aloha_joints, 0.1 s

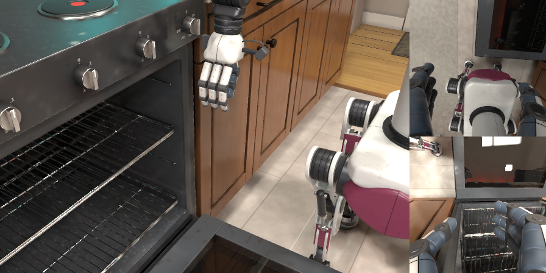R joints 135 23 -19 127 -34 18 -2, 394 -396 717, 14 1 -99, 99 11 14, 58, tips 0 -43 145, 23 33 147, 0 33 147, -23 33 147. L joints 120 19 50 129 80 53 18, 387 80 775, 0 0 -100, 0 -100 0, 126, tips 0 76 145, 23 -74 147, 0 -74 147, -23 -74 147. Torso joints 146. Camera 1115 30 1168, -70 -46 -55, -55 84 0
[2.091, 0.326, 0.870, 2.246, 1.402, 0.931, 0.306, 1.00, 0.000, 0.076, 0.145, 0.023, -0.074, 0.147, 0.000, -0.074, 0.147, -0.023, -0.074, 0.147, 2.351, 0.393, -0.336, 2.224, -0.586, 0.311, -0.032, 0.46, 0.000, -0.043, 0.145, 0.023, 0.033, 0.147, 0.000, 0.033, 0.147, -0.023, 0.033, 0.147, 0.146]

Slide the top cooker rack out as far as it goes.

[2.090, 0.325, 0.870, 2.244, 1.405, 0.932, 0.305, 1.00, 0.000, 0.076, 0.145, 0.023, -0.074, 0.147, 0.000, -0.074, 0.147, -0.023, -0.074, 0.147, 2.174, 0.395, -0.273, 2.163, -0.341, 0.562, 0.080, 0.42, 0.000, -0.042, 0.145, 0.023, 0.031, 0.147, 0.000, 0.031, 0.147, -0.023, 0.031, 0.147, 0.146]
